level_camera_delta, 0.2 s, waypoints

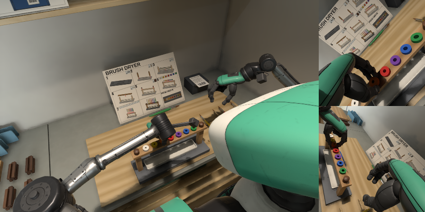R 220 513 599, -22 97 -11, -92 -17 34, 33, tips 15 23 124, 24 71 125, 6 71 125, -10 40 66, -21 39 60. L -15 601 474, -1 100 0, 18 1 -98, 16, tips 14 -31 124, 24 -61 126, 6 -63 125, -10 -43 56, -22 -42 51. Base. Camera 763, -3 66 75, 100 5 0

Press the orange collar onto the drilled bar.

R500500500500501499499t500500501i500500500m500499500r500500500l500500500 L500501500500500499486t500496499i500502499m500502499r500500500l500500500 B500500500
